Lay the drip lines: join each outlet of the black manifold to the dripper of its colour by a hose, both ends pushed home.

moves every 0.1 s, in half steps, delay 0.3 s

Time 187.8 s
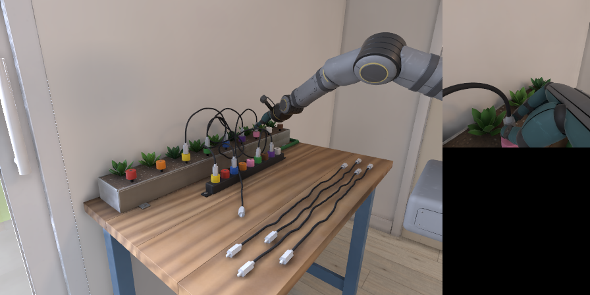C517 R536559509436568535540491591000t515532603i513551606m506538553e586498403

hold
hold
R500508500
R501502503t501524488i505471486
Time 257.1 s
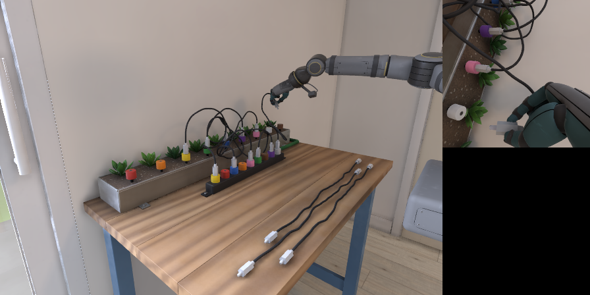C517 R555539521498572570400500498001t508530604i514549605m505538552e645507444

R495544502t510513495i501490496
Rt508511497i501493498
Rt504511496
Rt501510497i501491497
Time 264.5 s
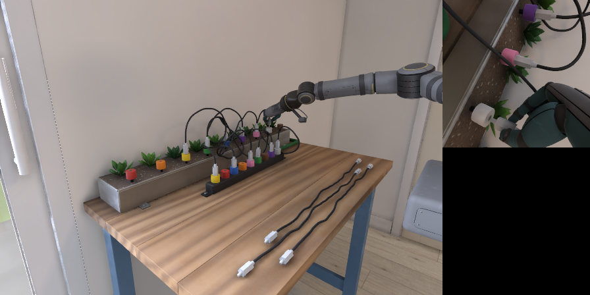C517 R551557526502559581400506498003t514529604i513550605m505538552e639512445

hold
hold
Rt503513496i502488496
Rt503515495i502486495
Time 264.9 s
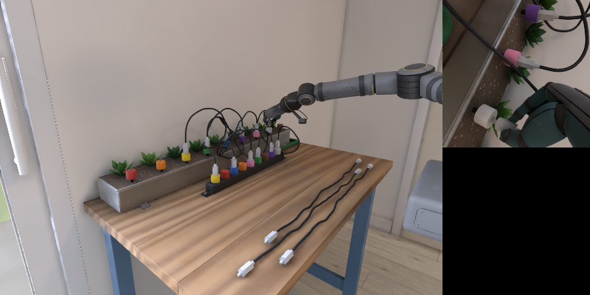C517 R551558526502558581400506498003t513529604i513550605m505538552e639513445

Rt504517493i503484493
Rt504519492i504481492
Rt504522490i504478490
hold
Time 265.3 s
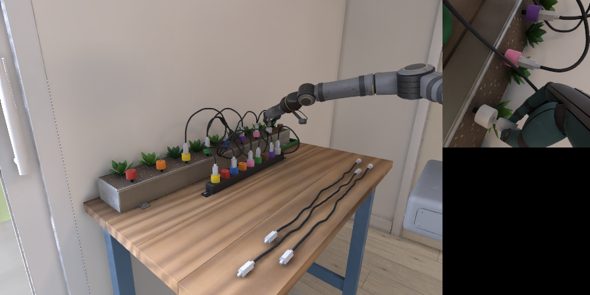C517 R551558526502558581400506498003t513529604i513550605m505538552e639513445

R500500500
hold
R498500499
R497502501
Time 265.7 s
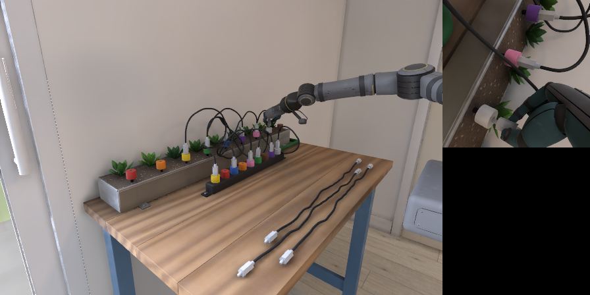C517 R551558526502558581400506498002t513530604i514550605m505538552e639513445

R497504501
hold
R500506500
hold
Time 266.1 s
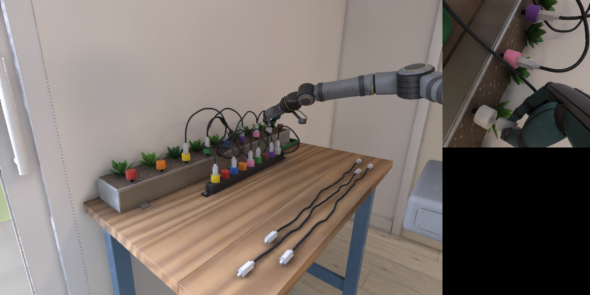C517 R551558526502558581400506498002t513530604i514550605m505538552e639513445

hold
hold
R500492500
R500482500
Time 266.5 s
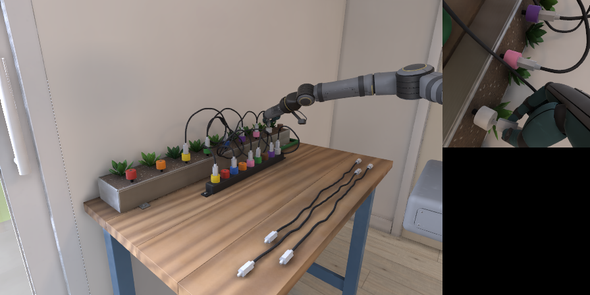C517 R551558525502558581400506498002t511530603i514550605m505538552e639513445

R500480500t506521491
Rt505515495i502484494
Rt504508498i500490497
hold
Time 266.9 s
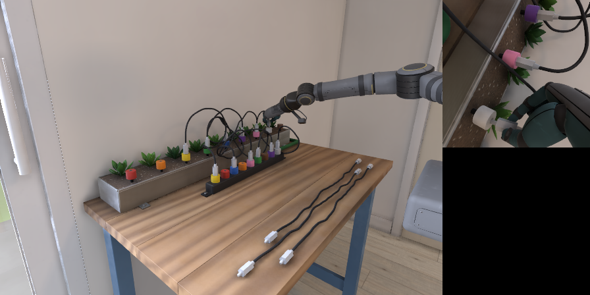C517 R551557525502559581400506498002t512530604i514550605m505538552e639512445

Rt503510497
Ri501491497
hold
R502502501499500502500
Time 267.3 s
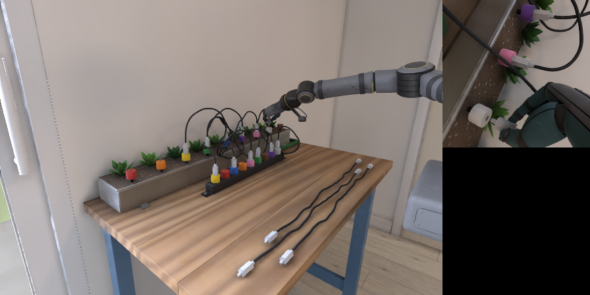C517 R551556525502559581400506498004t514528604i513550605m505538552e639512445

R504504501499500504500
R504506501
R502508501
R500508500
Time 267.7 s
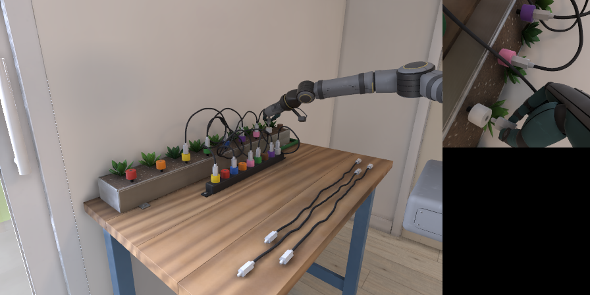C517 R551556525502559581400506498003t515528604i513550605m505538552e639512445

R500508500e504514501
R500508500e501514503
R502508501t500510497e504512501
Re502506501
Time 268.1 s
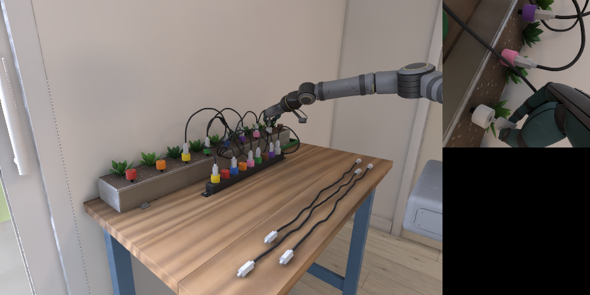C517 R551557525501559581400505498003t515528604i513550605m505538552e639513445

Rt501513496i502488496
Rt502515494i502486494
Rt503517493i503484493
Rt503519492i503481492
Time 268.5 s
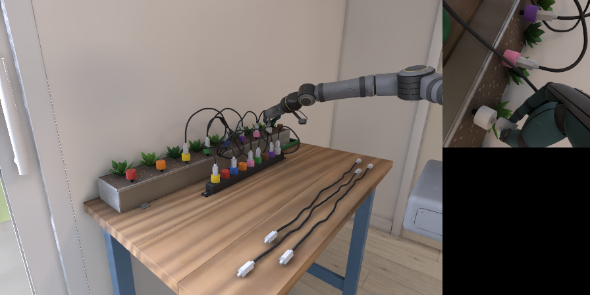C517 R551558525501559581400505498003t513529604i513550605m505538552e640514445

Rt503521491i504479490
Rt503522491i502478489
Rt506520492i497478489
Rt509513495i499485493
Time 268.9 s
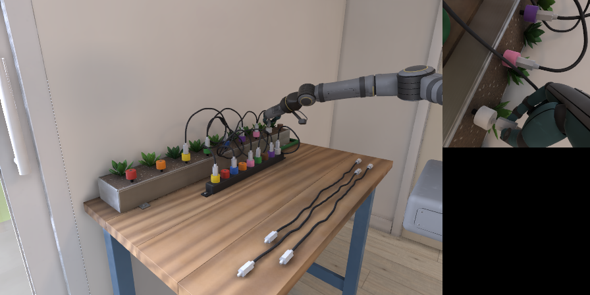C517 R551558525501559581400504498000t511531603i521549605m505538552e640514445

Rt510509498i500491497
Rt509510497i501492497
Rt503511497i501491497
hold
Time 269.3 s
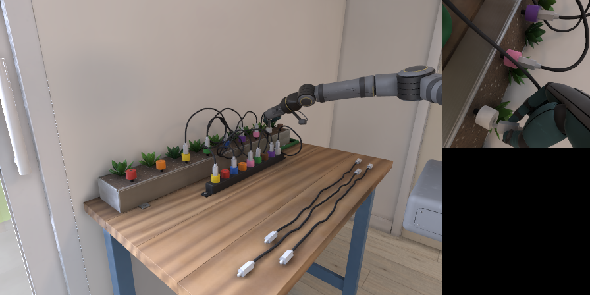C517 R551558526501559581400505498003t511528604i513549605m505538552e640514445

hold
hold
hold
hold
